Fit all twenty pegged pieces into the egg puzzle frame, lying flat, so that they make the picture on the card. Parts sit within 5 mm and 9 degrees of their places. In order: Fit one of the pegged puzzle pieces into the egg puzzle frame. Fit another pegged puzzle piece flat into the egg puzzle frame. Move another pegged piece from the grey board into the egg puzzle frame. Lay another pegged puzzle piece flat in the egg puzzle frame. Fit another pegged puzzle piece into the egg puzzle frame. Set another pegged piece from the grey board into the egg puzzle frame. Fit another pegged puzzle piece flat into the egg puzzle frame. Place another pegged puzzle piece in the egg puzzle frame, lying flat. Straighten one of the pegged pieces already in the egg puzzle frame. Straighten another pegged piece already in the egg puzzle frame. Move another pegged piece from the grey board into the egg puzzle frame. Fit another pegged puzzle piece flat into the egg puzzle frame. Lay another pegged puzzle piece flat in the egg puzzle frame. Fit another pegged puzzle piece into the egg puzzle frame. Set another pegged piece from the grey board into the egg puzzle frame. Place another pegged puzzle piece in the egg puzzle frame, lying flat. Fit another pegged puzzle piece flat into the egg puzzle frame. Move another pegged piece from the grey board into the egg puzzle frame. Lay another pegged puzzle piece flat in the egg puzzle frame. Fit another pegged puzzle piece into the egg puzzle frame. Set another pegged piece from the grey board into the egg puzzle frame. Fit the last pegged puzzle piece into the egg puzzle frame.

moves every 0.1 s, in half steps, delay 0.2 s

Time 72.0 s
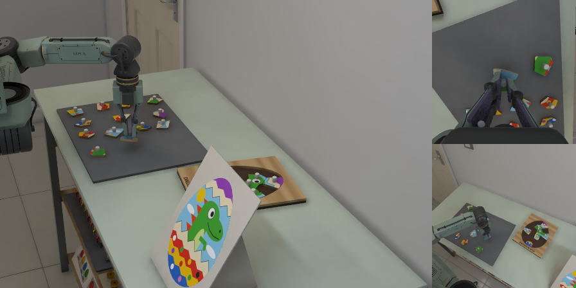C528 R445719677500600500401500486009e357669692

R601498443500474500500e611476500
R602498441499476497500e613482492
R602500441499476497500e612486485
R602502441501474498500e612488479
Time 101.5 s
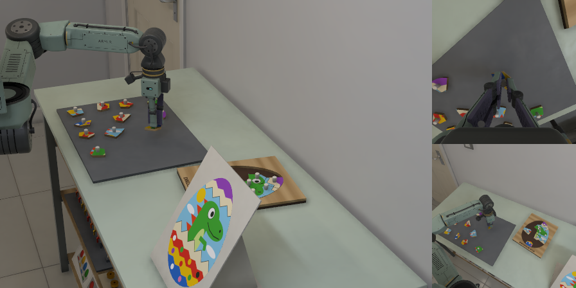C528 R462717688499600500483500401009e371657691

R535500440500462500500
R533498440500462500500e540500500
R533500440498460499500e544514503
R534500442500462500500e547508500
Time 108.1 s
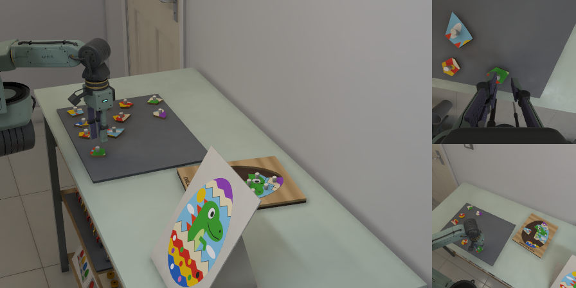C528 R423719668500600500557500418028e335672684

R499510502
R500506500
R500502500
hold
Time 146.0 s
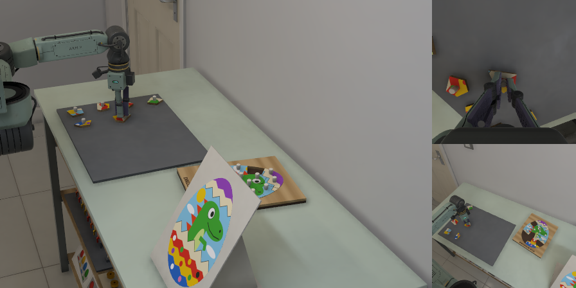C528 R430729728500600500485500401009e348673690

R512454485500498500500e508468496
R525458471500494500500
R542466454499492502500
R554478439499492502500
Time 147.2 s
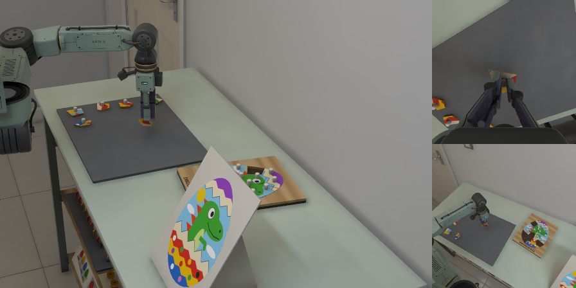C528 R455717700500600500495500400009e367663693

R573500416499492497500e578490496
R576500415499492497500e581492493
R576500415498492499500e585492488
R572500418500494500500e587492483
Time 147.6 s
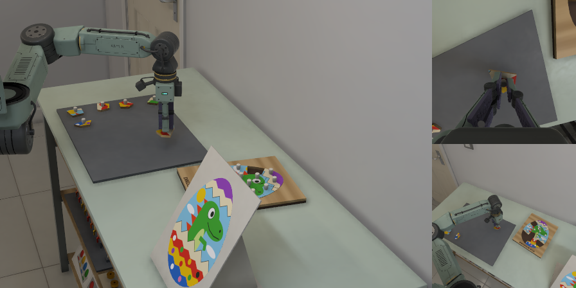C528 R472717680499600500502500400009e383660692

R573500416500494500500e587492478
R573498416501492498500e586494474
R567500420501492498500e581496470
R563504427501492498500e575500470
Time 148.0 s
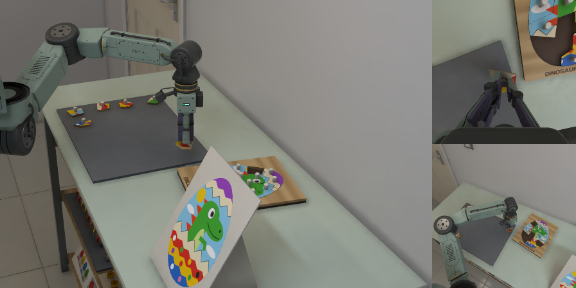C528 R487717662499600500507500400009e402658689

R552508440498492499500e561502473
R540510453498492499500
R525514471
R514516484501496498500
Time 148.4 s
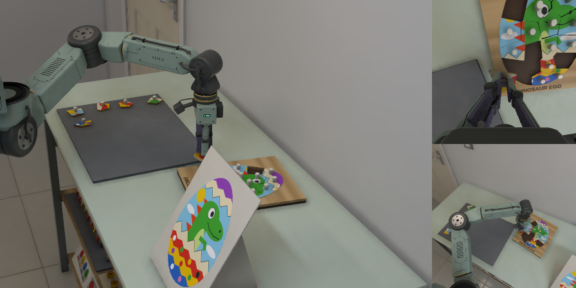C528 R499718648500600501512501401009e418658682

R506514494
R501510496
R500506500
hold
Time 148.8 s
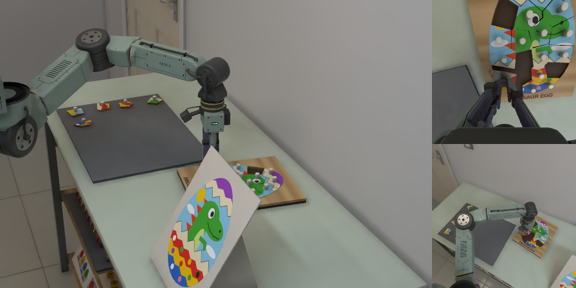C528 R504721642500600500516500401009e422660681

hold
hold
R500516500500502500500
R502530501500504500500
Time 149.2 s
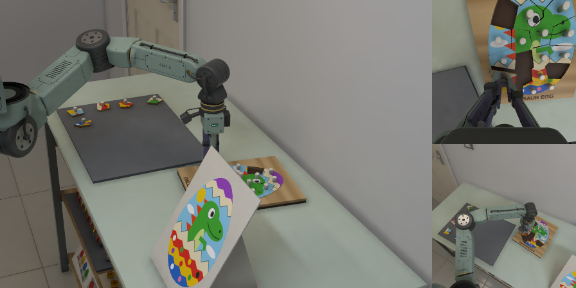C528 R504722642500600500516500401009e422660681

R502534501
R500524500
R500516500
R500512500500500500511e500500500
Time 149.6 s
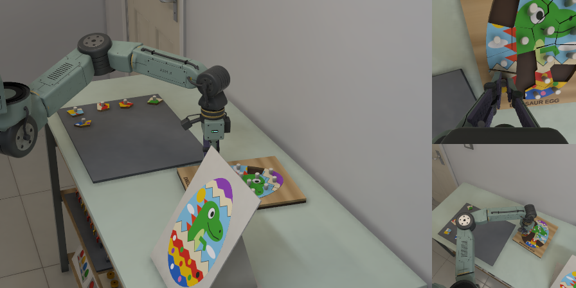C528 R504727643500600500514500401009e423663681

hold
hold
R500500500
hold
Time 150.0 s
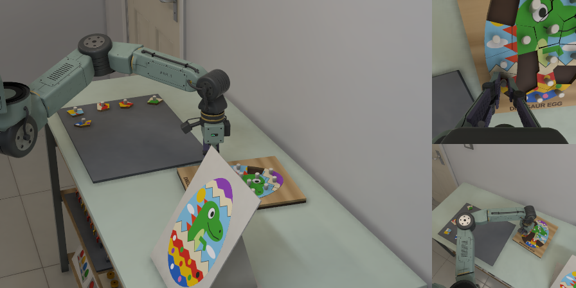C528 R504729643500600500514500401017e423663681

hold
R500480500
R497460501500500500508
R485450512500506500500
R468456523500512500500e464478512
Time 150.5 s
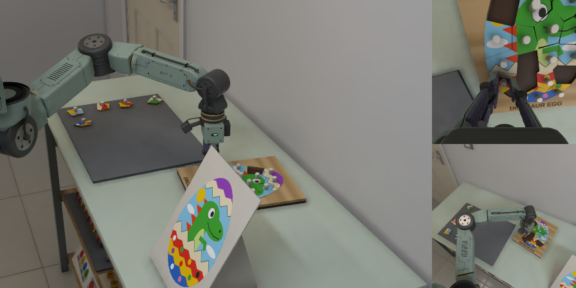C528 R504728643500600500514500401020e423663681

R448466537500516500500e443480522
R432476548500518500500e426486528
R419486558499518502500e411498534
R412494566499518502500e400504534
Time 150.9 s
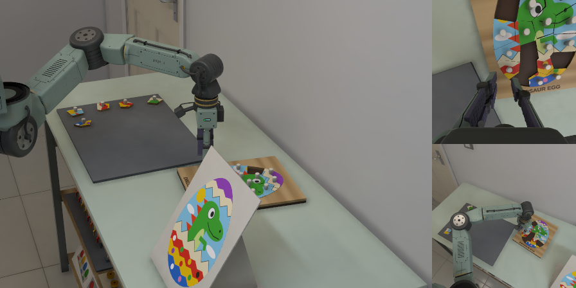C528 R498719647500600500507500400028e416659684

R407498568499518502500e395508530
R408500566500518500500e394510523
R408500566500518500500e394514517
R407500568499520502500e394514510
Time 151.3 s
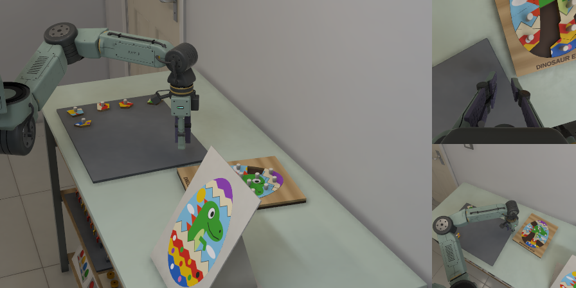C528 R481717660500600500494500400028e396659690

R408500566499518502500e399512502
R405502568501518503500
R408500566502518501500
R408500566499518502500e403520486
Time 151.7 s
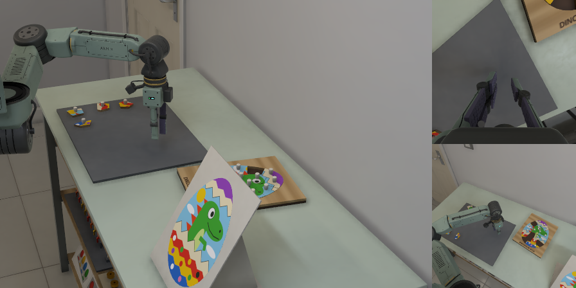C528 R462717674501600500481500402028e373662693

R408500566499518502500e409516480
R408502566499518502500e413520477
R408500565502518501500e418520473
R410500565502518501500e424520470
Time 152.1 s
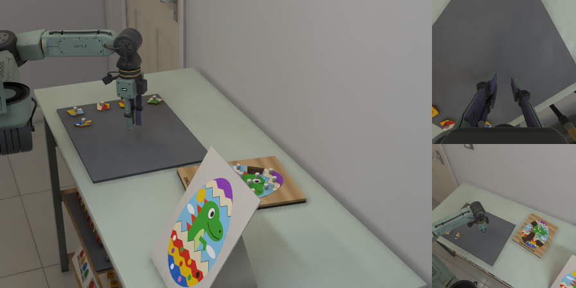C528 R445717686500600500470500405028e352666690

R408500565499518502500e431518468
R410500567499518502500e437518469
R413502564502518501500e443518469
R419504558502518501500e450500467
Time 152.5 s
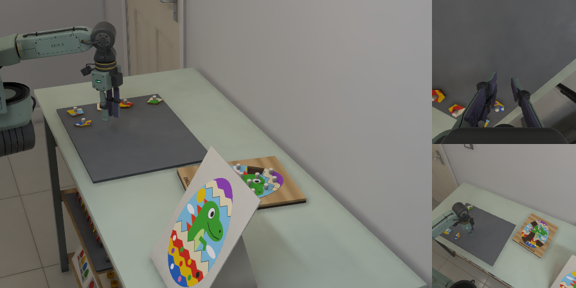C528 R423717701500600500456500410028e336671684

R437510545500518500500e462482469
R454514534499516502500e474486478
R468518524501514503500e483500488
R482518515502510501500
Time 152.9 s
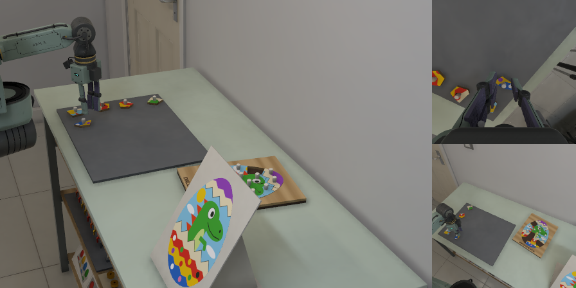C528 R407718713501600499445500417028e325671677

R492514505
R497510501
hold
hold
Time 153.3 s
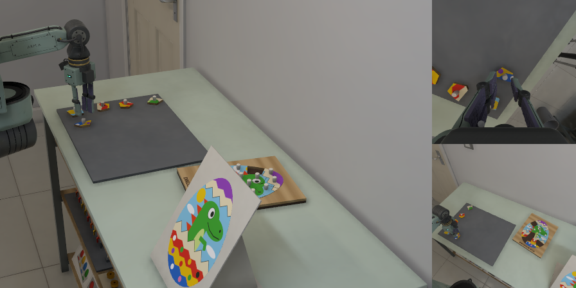C528 R402721717500600500439500421028e322672675

hold
R498514499
R497528497
R497532497
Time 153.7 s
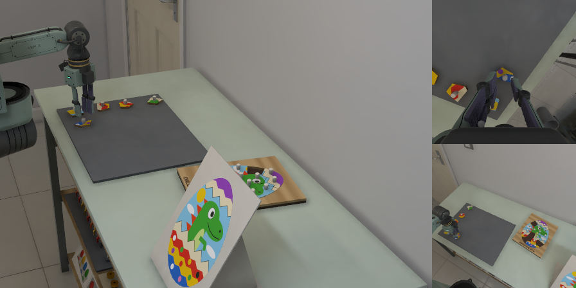C528 R402722717500600500439500421028e322673676

R500526500500500500472
R499516502
R500510500
hold
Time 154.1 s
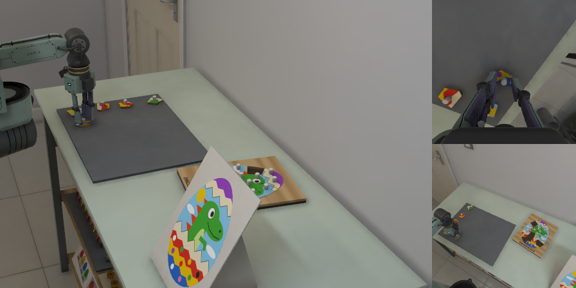C528 R402727716500600500439500421028e322676675

hold
hold
hold
hold
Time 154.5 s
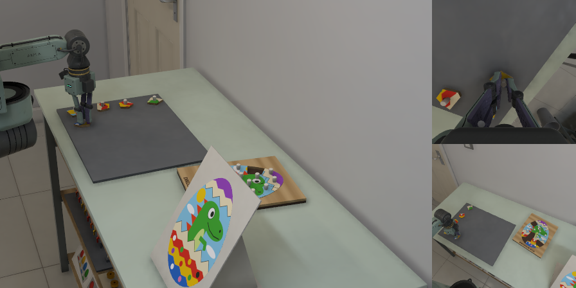C528 R402729716500600500439500421010e321677675

hold
R500482500e503482499
R503462499
R515452488500494500500
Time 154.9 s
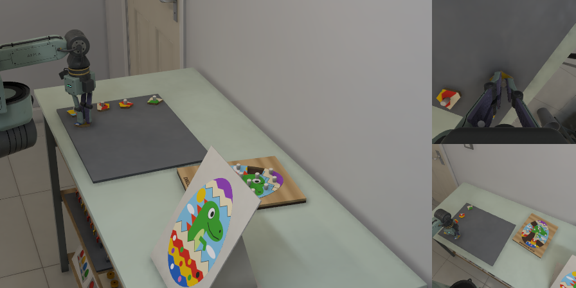C528 R402729716500600500439500421009e321677675

R530458475500488500500
R549468458500484500500
R562476446500482500500e532474518
R575486434500482500500e542474524
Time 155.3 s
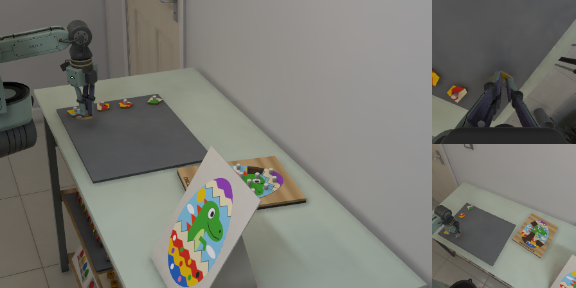C528 R406720713500600500443500417009e323671676

R584494428498482499500e552472527
R587500425498482499500
R586500427498482499500
R584500426498482499500e570480530
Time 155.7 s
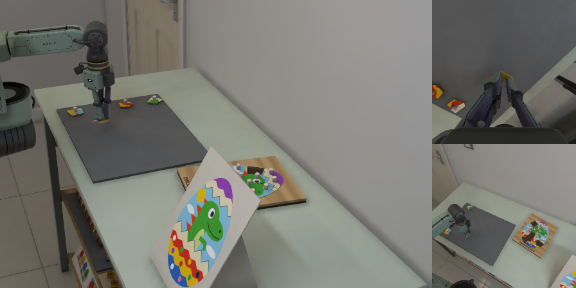C528 R422717699500600500455500411009e332666681

R586500427499482497500e578474526
R587500425501484498500e583474524
R587500425500484500500e590478522
R587500423500482500500e596478518
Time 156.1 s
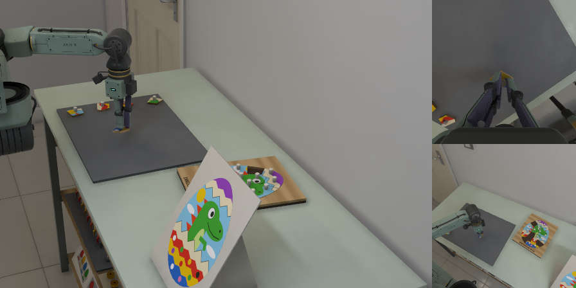C528 R437717686500600500465500406009e347661687

R587500425498482499500
R584500428499482497500e601510515
R586500427499482497500e607514511
R586500427501482498500e609500499
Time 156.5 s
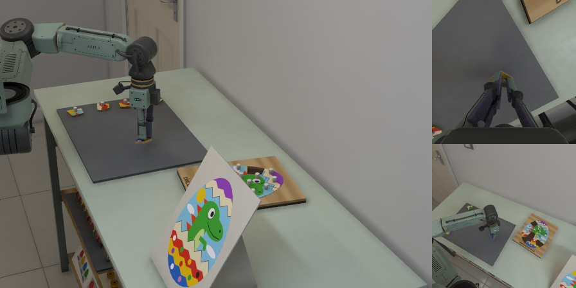C528 R455717670499600500477500403009e367656691

R587500425500482500500e609486486
R587500425500482500500e607486479
R584500428501484498500e605510481
R578500431501484498500e601524479
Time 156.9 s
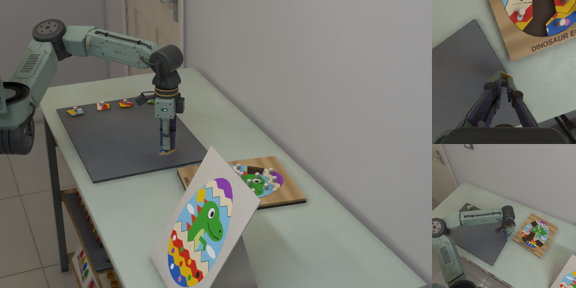C528 R473717654499600500490500401009e390657691

R572504437499482497500
R562508448499482497500
R546510461501484498500
R530514475500488500500
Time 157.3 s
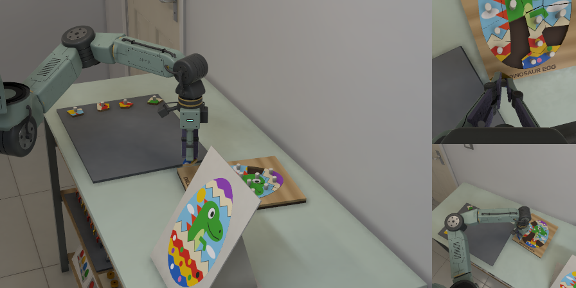C528 R491718639500600500504500400009e412659686

R517516487500490500500
R506514494
R501510498
hold
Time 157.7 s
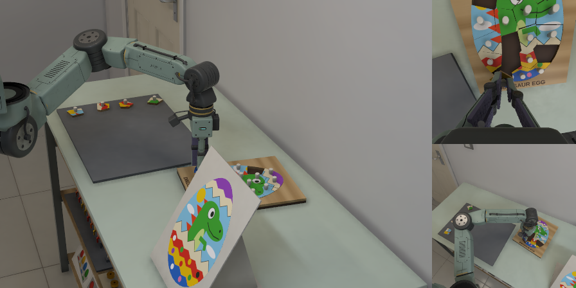C528 R497721634500600500513500401009e420660682

hold
hold
R499516502500504500500
R501530503e499508504
R501534503500504500500
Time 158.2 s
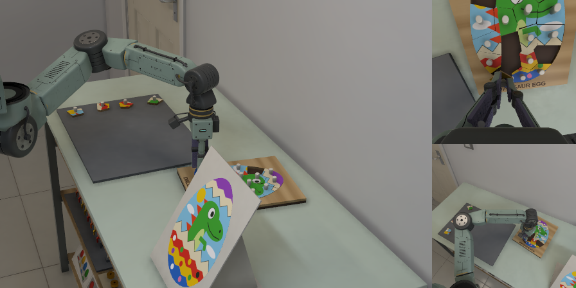C528 R497722634500600500513500401009e421661682

R500524500
R498518499
R500512500500500500511
hold
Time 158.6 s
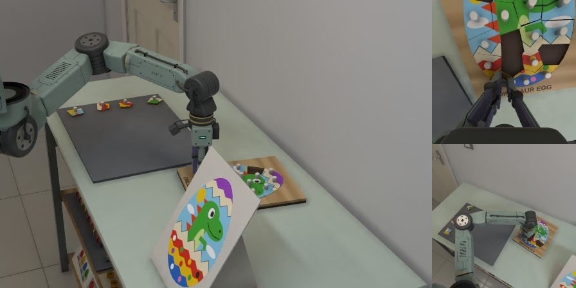C528 R497727634500600500510500401009e421663682

hold
hold
hold
hold
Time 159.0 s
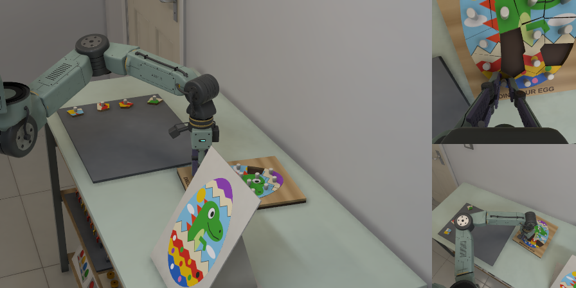C528 R497729634500600500510500400017e421664683

R500480500
R499462502500500500507
R496452518500504500500
R489456536500510500500
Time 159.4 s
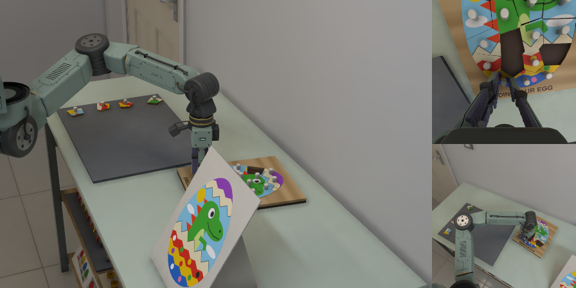C528 R497728634500600500510500400020e421664683

R481466559500514500500e455488518
R474476578500514500500e445492523
R468488593500514500500e437502526
R467494603500514500500e435510527
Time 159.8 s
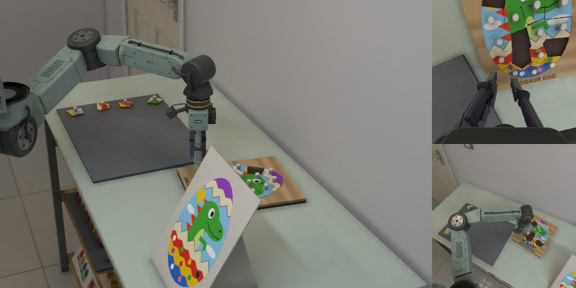C528 R494718643500600500503500400027e416660684

R465498607500516500500e438514524
R466498605500514500500e442512519
R466500605500514500500e445512516
R465502607502514501500e448512513
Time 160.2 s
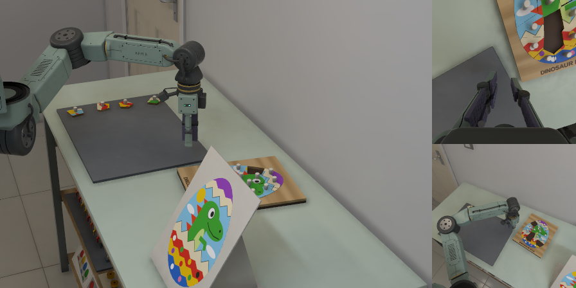C528 R487717664500600500492500400027e402662690

R464502604502514501500e454512511
R464500604502514501500e459512508
R465498607500514500500e466508507
R465500607500516500500e468510505
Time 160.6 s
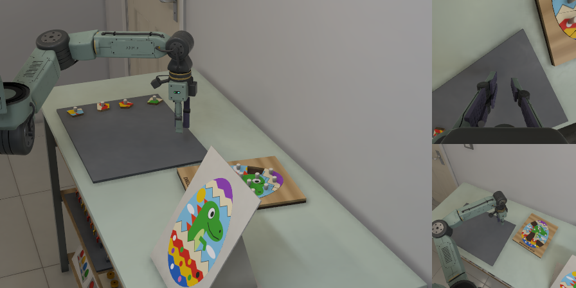C528 R480717686500600500482500402027e391665693

R465502607502516501500e477510504
R465502607502514501500e480512503
R465500607502514501500e487506502
R464500604502514501500e493506502
